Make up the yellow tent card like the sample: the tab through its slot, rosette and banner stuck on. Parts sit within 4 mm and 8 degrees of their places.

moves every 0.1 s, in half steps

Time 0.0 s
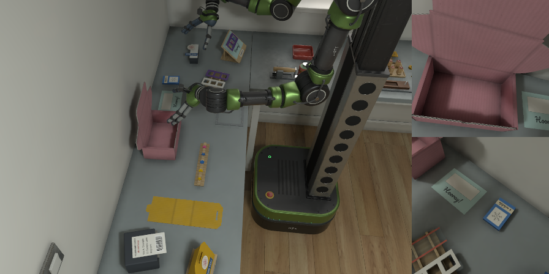C550 R486765620443570458435493576126t500425646i512574647m488574647e585723621 L467765510425565515504482598126t500575645i512426647m488426647e593729496

R502498500 L502498500
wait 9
Lt500502499i500498499m500498499
Lt500510495i500490495m500490495
Lt500520488i500480489m500480489
Lt500524483i500475484m500475484
Lt500519486i500480486m500480486
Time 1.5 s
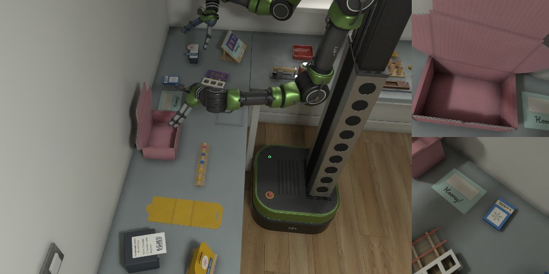C550 R486765620443570458435493576126t500425646i512574647m488574647e585723621 L467765510425565515504482598126t500596633i512406635m488406635e593729496

Lt500511491
hold
hold
hold
B500502500
B500507500
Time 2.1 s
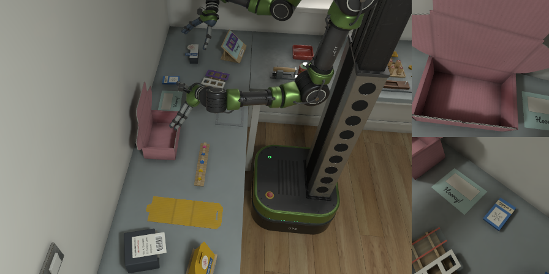C550 R485765620443570458435493576126t500425646i512574647m488574647e585723621 L467765509425565515504482598126t500603627i512398629m488398629e593729496

B500514500
B500522499
B499529499
B499536499
B499541500
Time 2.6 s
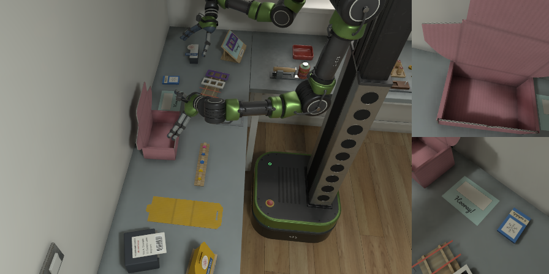C550 R484765605442570458435493576126t500425646i512574647m488574647e584723607 L465765495425565516505482598126t500603627i512398629m488398629e592729483

B499547499
B499551499
B499556499
B499560499
B499563498
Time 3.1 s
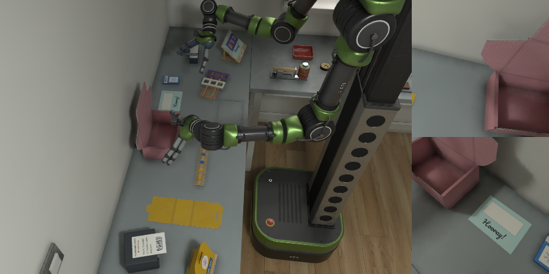C550 R482765576442570458436493576126t500425646i512574647m488574647e581723579 L462765465426565516505482598126t500603627i512398629m488398629e589729454

B499565498
R502498496 B499567499
B499569499
B499569499
B499568499
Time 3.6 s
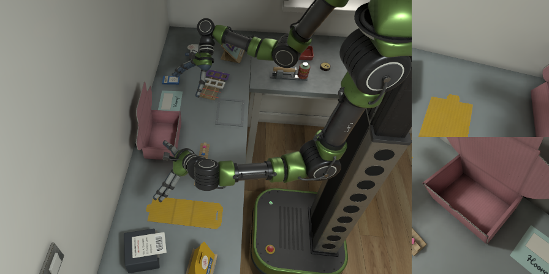C550 R478765538442570458436493577126t500425646i512574647m488574647e578723542 L458765428426565516506482598126t500603627i512398629m488398629e585729417

B499566499
B499564498
B499561498
B499558499
B499554499
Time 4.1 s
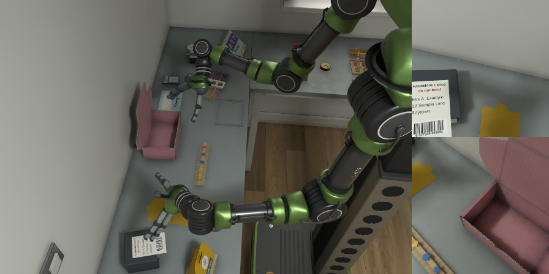C550 R475765505442570459437493577126t500425646i512574647m488574647e575723507 L455765395426565517506482598126t500603627i512398629m488398629e581729382

B499549499
B500543499
B500537499
B500531499
B499525500
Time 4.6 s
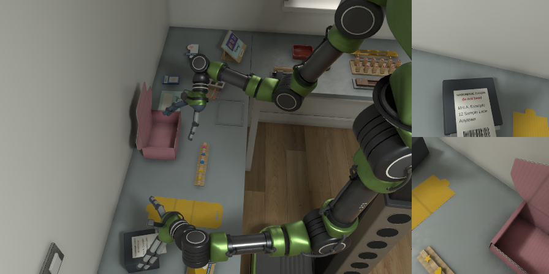C550 R473765484442570459437493577126t500425646i512574647m488574647e572723485 L452765374426565517507482598126t500603627i512398629m488398629e578729360

B499518500
L504498502 B500511500
hold
hold
hold
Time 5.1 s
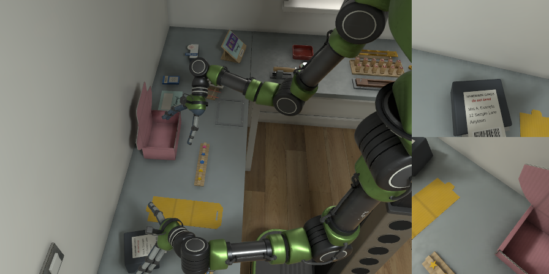C550 R472765481442570459437493577126t500425646i512574647m488574647e572723479 L452765371426565517507482598126t500603627i512398629m488398629e578729354

hold
hold
hold
R506500482508488508500t500505500i500495500m500495500 L504496500496502494500
R513506468516476516500t500512500i500488500m500488500 L508492506492504486500
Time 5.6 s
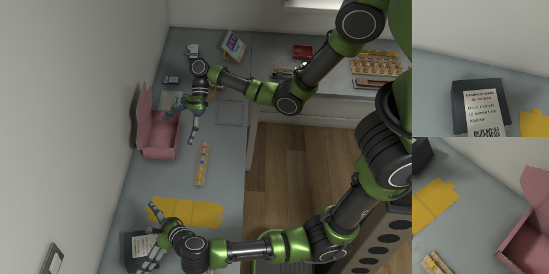C550 R473765479441570458434489574126t500428646i512571647m488571647e572723479 L452765371427566517507483598126t500603627i512398629m488398629e578729354

R519510452523464525500 L510486514489504478500
R521510445529458529500t500511499i500489499m500489499 L514484516487506472500
R523508443531454529500t500511499i500489499m500489499 L518478520485506468500
R525506443531452529500t500511500i500489500m500489500 L521476523483508466500
R527504447529450529500t500512500i500488500m500488500 L527472527481508466500
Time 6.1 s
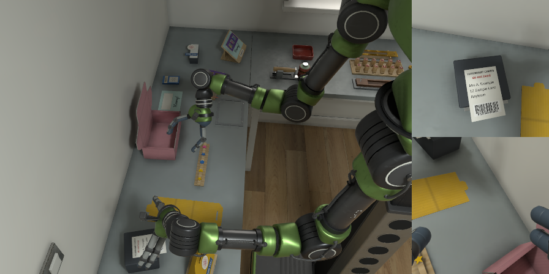C550 R477768467442567454420460544090t500446645i512553646m488553646e577726473 L456761375445583511509492599126t500603627i512398629m488398629e572728355

R527502449529448529500t500513498i500487497m500487497 L531470533481506466500
R527500453529448527500t500512494i500488494m500488494 L537466539481506466500
R525498457529448525500t500507497i500497500m500497500 L541464543483506466500
R525496461529448525500t500514498i500490499m500490499 L543462543485506470500
R523494463529448523500t500503498i500498499m500498499 L541466541487506474500
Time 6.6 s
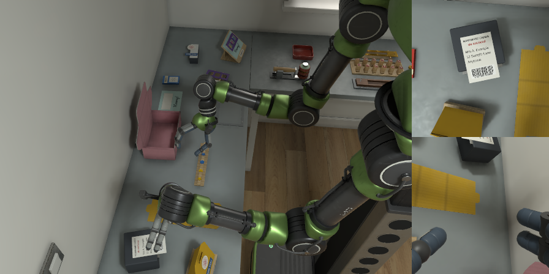C550 R483768457448567446421438499058t500463642i512539644m488539644e582727469 L464754384467595501513503599126t500603627i512398629m488398629e563726357

R523490465531448523500t500510498i500490497m500490497 L535470537488504480500
R521488466531448523500t500515495i500487496m500487496 L529478529492504484500
R521488468531448523500t500498500i500502500m500502500 L520484518496502490500
R519488470532446521500t500502498i500499499m500499499
R519486472532446519500t500490500i500508500m500508500
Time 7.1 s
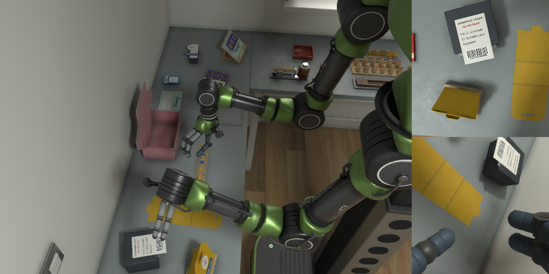C550 R487765450459572444443432454047t500469639i512533641m488533641e585728466 L469751388476597497515507599126t500603627i512398629m488398629e560725360

R517484474532446519500t500501498i500499498m500499498
R517482474532448519500t500507497i500495498m500495498
R517482476532448517500t500494500i500505500m500505500
R517482476532446517500t500492500i500505499m500505499
R517482476532446517500
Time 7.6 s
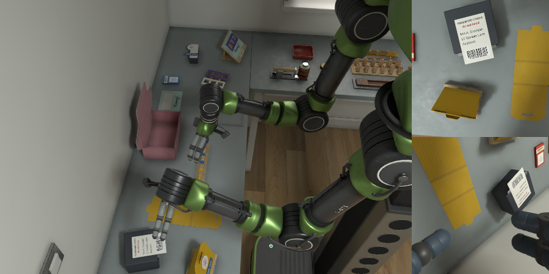C550 R491762445471581449478442421055t500464638i512536640m488536640e587728464 L469751388477597497515507599126t500603627i512398629m488398629e560725360

R519482474532446517500
R519480474532446517500
R519480474532446515500
R519480474532446515500
R521482472532446515500
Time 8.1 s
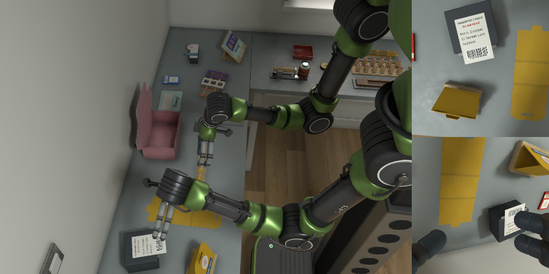C550 R495758439481590460520464409059t500461637i512537639m488537639e589728463 L469751388477597497515507599126t500603627i512398629m488398629e560725360

R521482470532446515500
R523480471534446515500
R523480471534446515500
R525480471532446515500
R525482471532446513500
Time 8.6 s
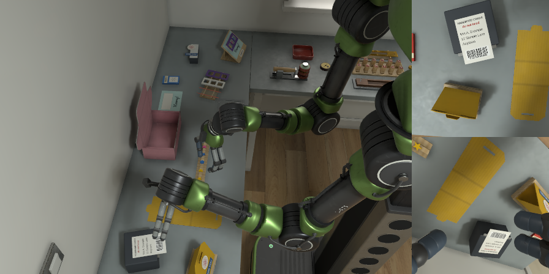C550 R500754433484596477560491420059t500461637i512537639m488537639e594729462 L469751388477597497515507599126t500603627i512398629m488398629e560725360

R525480471532446515500
R525480469534446515500
R527478469534448515500
R527478469534448515500
R527476469532448517500
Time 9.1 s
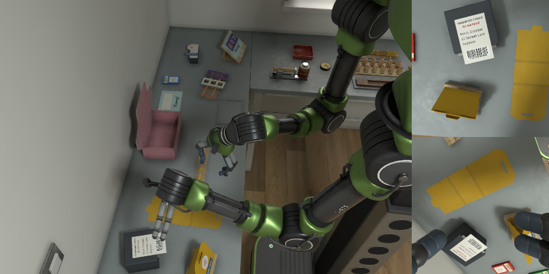C550 R505750426479598495586516452059t500461637i512537639m488537639e599729464 L469751388477597497515507599126t500603627i512398629m488398629e560725360

R525476469532448517500
R523478473528454515500
R519482478524464513500
R512488486514478508500
hold
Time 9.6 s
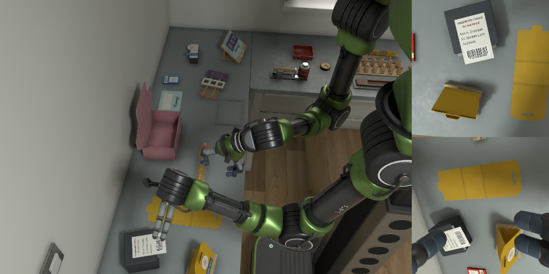C550 R508746421469595505593531482059t500461637i512537639m488537639e604729467 L469751388476597497515507599126t500603627i512398629m488398629e560725360

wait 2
R502498502500500500500
hold
L504498502
L506498502
R502500500
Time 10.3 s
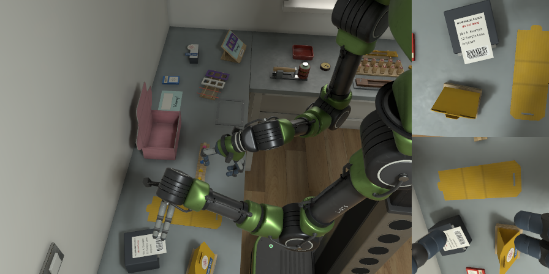C550 R508746422469595506593531483059t500461637i512537639m488537639e604729467 L469751389476597497515507599126t500603627i512398629m488398629e560725360

hold
L502498500
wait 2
R502500500 L502500500
R502508500e498508498 L502508500e498508500
R502518500e498520498 L502518500e498518500
R502530500e498532498 L502530500e498532500
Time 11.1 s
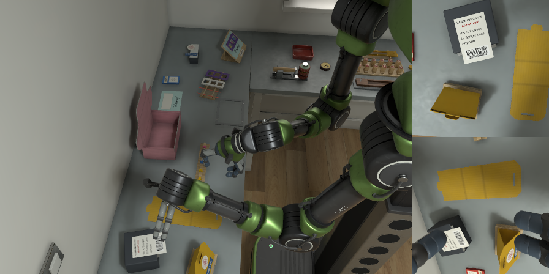C550 R508747422469595506593531483059t500461637i512537639m488537639e604730467 L469752389477597497515507599126t500603627i512398629m488398629e560726360

R502538500e498542498 L502538500e498542500
R502548500e500548500 L502548500e498548500
R502558500e502550502 L502558500e500550500
R504558500e502550502 L502558500e502550500
R504556500e502550502 L504556500e500550500
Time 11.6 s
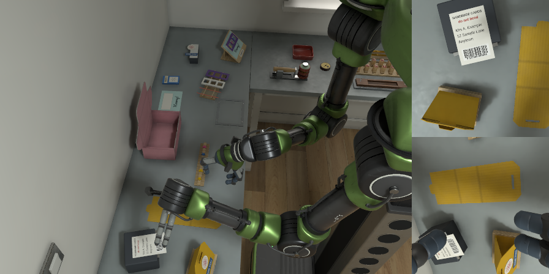C550 R508759421469595506593531483059t500461637i512537639m488537639e604740468 L469764388477597497515507599126t500603627i512398629m488398629e560737360

R502552500e500550500 L504552500e500550500
R502548500e498550498 L504548500e498550500
R502548500e498550498 L502546500e496550502
R502548500e498550498 L502548502e496550502
R502548500e498550498 L502548502e496550502
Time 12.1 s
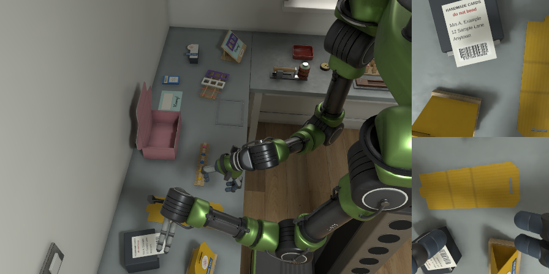C550 R508770421469595506593531483059t500461637i512537639m488537639e604752468 L469775388477597497515507599126t500603627i512398629m488398629e561748360

R502550502e500550500 L502550500e498550500
R502548502e498550498 L502546500e498550500
R502550500e500550500 L502548500e498550500
R502548500e498550498 L502546500e498550500
R502548500e498550498 L502550500e498550500
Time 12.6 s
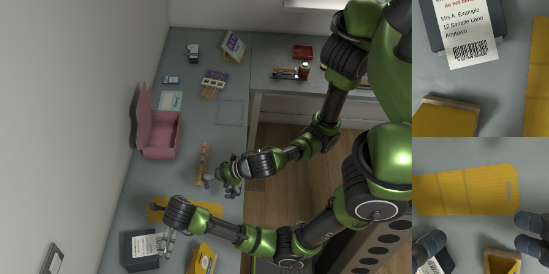C550 R508781422469595506593531483059t500461637i512537639m488537639e604763468 L469786389476597497515507599126t500603627i512398629m488398629e560759360

R502548500e498550498 L502550500e498550500
R502550500e500550500 L502550500e498550500
R502550500e500550500 L502548500e498550500
R502548500e498550500 L502548500e498550500
R502548500e498550498 L502548500e498550500
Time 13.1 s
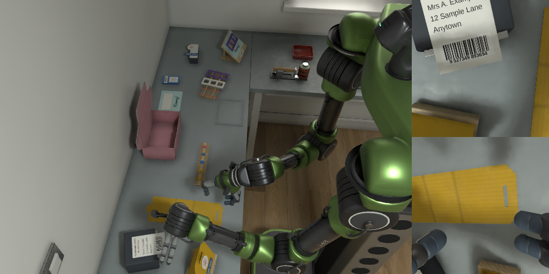C550 R508793422469595506593531483059t500461637i512537639m488537639e604774468 L469798389477597497515507599126t500603627i512398629m488398629e560770360

R502548500e498550498 L502548500e498550500
R502548500e498550498 L502548500e498550500
R502548500e500550500 L502548500e498550500
R502546500e498550498 L502546500e496550500
R502540500e496550498 L502540500e494550502
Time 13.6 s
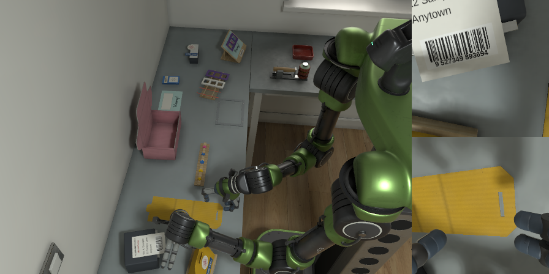C550 R508804421469595506593531483059t500461637i512537639m488537639e604786468 L469809388477597497515507599126t500603627i512398629m488398629e560782360

R502530500e496544496 L502530500e494542502
R502518500e496528498 L502518500e494526502
hold
hold
hold
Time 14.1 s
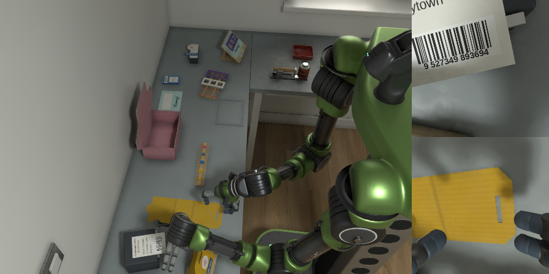C550 R508808421469595505593531483059t500461637i512537639m488537639e604791467 L469813388477597497515507599126t500603627i512398629m488398629e560787360

R506526502500498500500 L506524500
R510550504 L510546498498498500500
R510562504 L510558498
R508556502500498500500 L506554498
R504544500 L504546500
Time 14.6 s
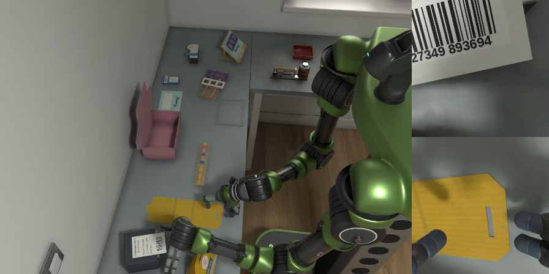C550 R510817422469595505594531484059t500461637i512537639m488537639e607791470 L471821388477597496514507599126t500603627i512398629m488398629e563788359

R500532500 L502538500
L502522500
hold
Ri500501500m500501500
hold
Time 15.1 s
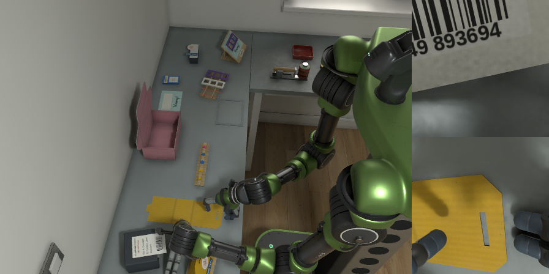C550 R509821422469595505594531485059t500461637i512537639m488537639e608791470 L471825388477597498514505599126t500604626i512398629m488398629e564789359

Lt500498502
hold
R502506500 L502508500t500497502
R502508500i500502500m500502500
Lt500497503
L502510500t500498502
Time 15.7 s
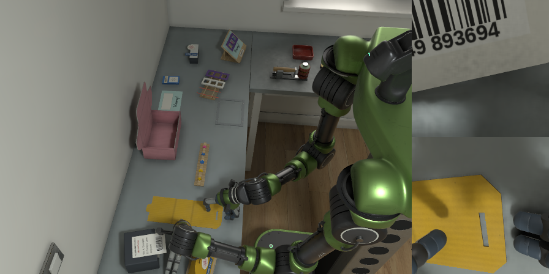C550 R510821422470595505594531484058t500461637i512536638m488536638e608791470 L471826388477597499514504599126t500603627i512398629m488398629e564789359

R500506502
Ri500504501m500504501
Rm500504502 Lt500496503
Ri500504502
R494506500m500504502 Lt500495504
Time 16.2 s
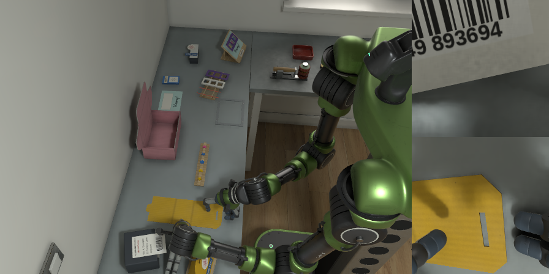C550 R509821422470595505594531484059t500461637i512537638m488537638e608791470 L471826388477597500514504599126t500603627i512398629m488398629e564789359

R490506500i500504502 L502508500492498500500
R482508502i500504502m500504502
R476508501
R474508503 L500510498492500500500
R478510503i500501502 Lt500497502
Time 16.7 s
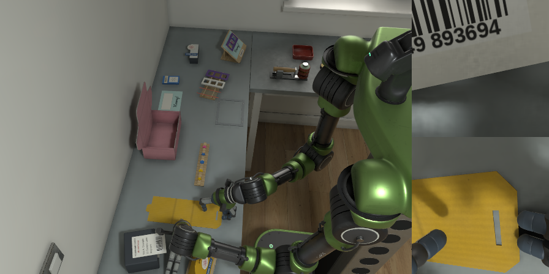C550 R506821422470595505594530485062t500461637i512540639m488540639e605791468 L471826388477597500514504599126t500603627i512398629m488398629e564789359

R484508504m500501501
Ri500500501m500499501 Lt500498502
R492502502
R494496502i500497501m500496501
R492488502
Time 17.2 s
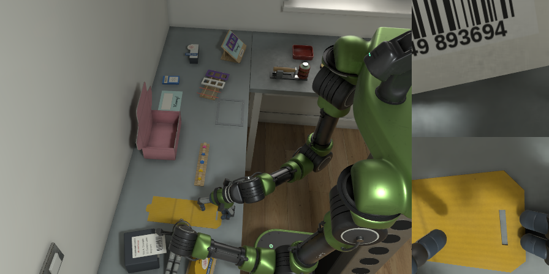C550 R504820422471596505594530485064t500461637i512542640m488543639e604791467 L471826388477597500514504599126t500604625i512398629m488398629e564789359

R492478502500500502500i500495500m500494501
R490466500i500494500m500492500
R486456500500502500500i500493499m500491500 Lt500495504
R480448502i500492499m500490499
R472440501500500500500i500491498m500489498 Lt500495504
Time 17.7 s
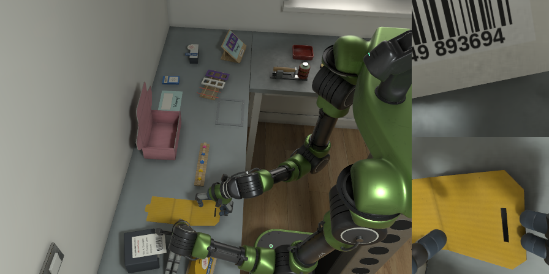C550 R502812423472596505594529484064t500461637i512542640m488543640e601791465 L470826388477597499513504599126t500603627i512398629m488398629e564789359

R460436503500500498500i500491498m500488498
R450434505i500490498m500487498
R438438507500502498500
R428444506m500489499
R418456508500502498500i500493500m500490499 Lt500498502
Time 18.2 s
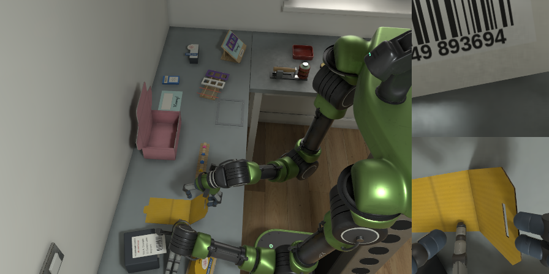C550 R491798424475597505595526485058t500461637i512535637m488537638e589790457 L470826388477597499512504599126t500602627i512398629m488398629e564788359

R412468510i500495501
R412482512500500498500i500498502
R416496512i500502503m500497501 Lt500497502
R424506512500500500500i500506503m500500501
R436510510i500507502m500502501 Lt500496503
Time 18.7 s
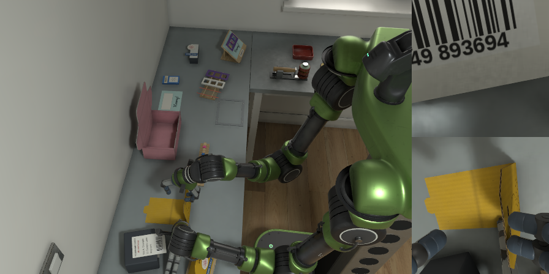C550 R472795426477597505596523484053t500461637i512533639m488531638e573786452 L470826388477597500513503599126t500602627i512398629m488398629e564789359

R458504507i500506500m500504501
R480502504500500500500m500505501
Rm500505501 Lt500498501
Rm500504500 Lt500499501
hold
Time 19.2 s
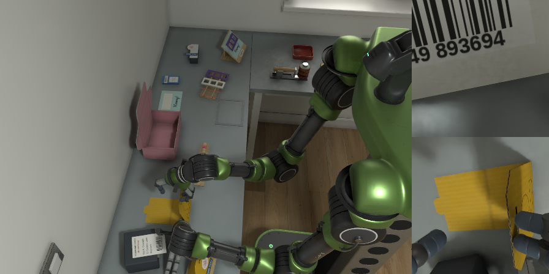C550 R468795426477597505596523484059t500461637i512538639m488537639e569785451 L470826388477597500513503599126t500602627i512398629m488398629e564789359

hold
hold
R504498500
hold
hold
hold
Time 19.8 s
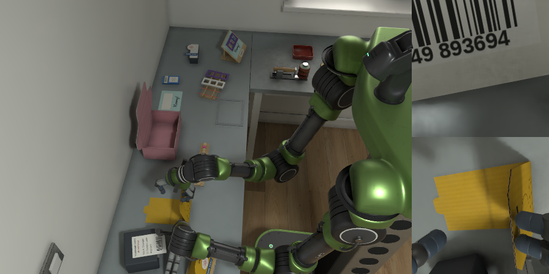C550 R469795426477597505596523484059t500461637i512538639m488538639e569785451 L470826388477597499512504599126t500603626i512398629m488398629e565789359

R490482502498500498500t500504494i500496494m500496494
R472472503498500490500t500512492i500488492m500488492
R442492503497498474500t500506498i500496499m500496499
R416526502493494456500t500513495i500491497m500491497
R406550504491494448500t500517491i500488495m500488495
